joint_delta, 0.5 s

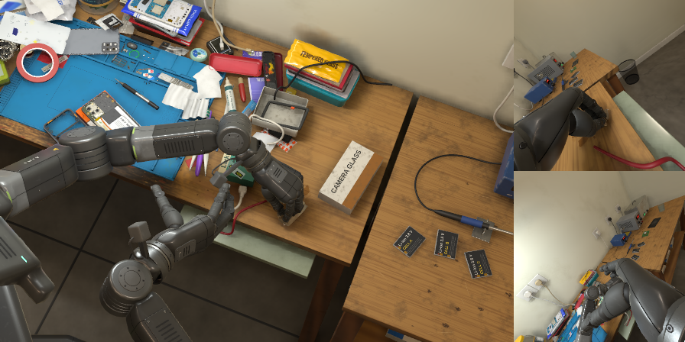R joints 118 26 -77 127 -134 75 -20, 455 85 373, 31 89 -33, 93 -36 -8, 96, tips 15 -12 123, 21 106 124, 4 106 125, -13 107 122, -28 104 102. L joints 67 25 -42 63 80 -62 -35, 671 121 20, 5 -24 -97, -60 77 -22, 0, tips 14 -45 123, 21 -55 126, 4 -50 125, -12 -46 122, -28 -49 109. Torso joints 173. Camera 253 -502 1685, 22 40 -89, 92 -40 5

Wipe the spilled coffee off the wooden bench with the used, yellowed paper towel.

L543485519394528472420500t502495498i499508497m500501500r500500500l500500500
